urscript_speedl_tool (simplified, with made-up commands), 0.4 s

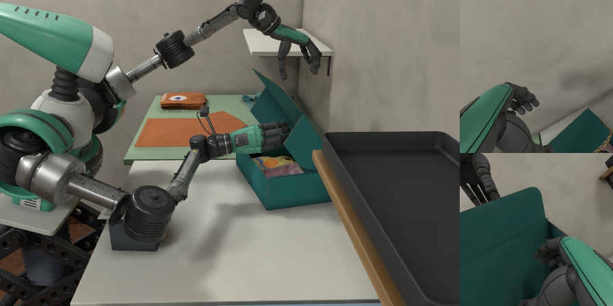R 127 423 1151, 77 11 63, 61 -42 -67, 70, tips 15 4 125, 21 89 125, 4 89 125, -13 90 122, -27 92 108. L 186 256 1145, 17 98 5, -98 17 -8, 67, tips 15 -6 125, 21 -87 126, 4 -88 125, -12 -88 122, -27 -87 110. Base. Camera 1418, 0 40 92, 100 0 0

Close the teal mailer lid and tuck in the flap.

right: speedl(in_tool([-0.012, 0.023, 0.060, 0.08, -0.10, -0.14]), a=5)
right: rq_move(69)
right: set_thumb([0.000, 0.000, 0.000])
right: set_index([0.000, 0.000, 0.000])
right: set_middle([0.000, 0.000, 0.000])
right: set_ring([0.000, 0.000, 0.000])
right: set_little([0.000, 0.000, 0.000])
left: speedl(in_tool([0.001, 0.009, 0.004, 0.00, 0.00, 0.02]), a=5)
left: rq_move(78)
left: set_thumb([0.000, 0.000, 0.000])
left: set_index([0.000, 0.000, 0.000])
left: set_middle([0.000, 0.000, 0.000])
left: set_ring([0.000, 0.000, 0.000])
left: set_little([0.000, 0.000, 0.000])
set_base([0.000, 0.000, 0.000])
